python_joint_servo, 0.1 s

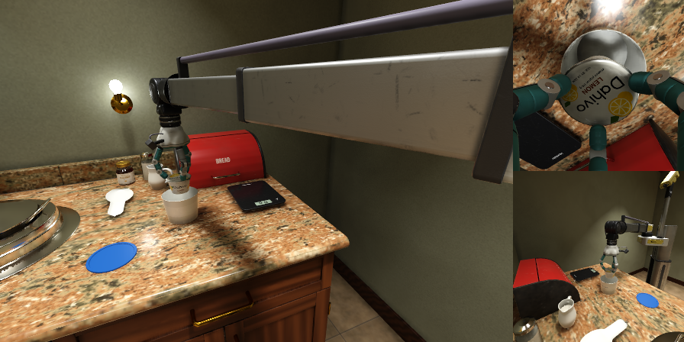R joints -63 271 277 0 -90 0, 499 882 1061, 0 0 -100, 45 89 0, 60, tips 0 -36 146, 34 19 147, -34 19 147. Torso joints 827. Camera -63 361 1330, 86 38 -35, 40 -92 -3
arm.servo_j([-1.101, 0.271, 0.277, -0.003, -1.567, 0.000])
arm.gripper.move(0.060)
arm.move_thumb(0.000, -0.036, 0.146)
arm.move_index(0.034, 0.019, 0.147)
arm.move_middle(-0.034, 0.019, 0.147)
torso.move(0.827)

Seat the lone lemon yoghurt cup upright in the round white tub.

arm.gripper.move(0.045)
arm.move_thumb(0.000, -0.025, 0.143)
arm.move_index(0.018, 0.010, 0.142)
arm.move_middle(-0.018, 0.010, 0.142)
torso.move(0.804)
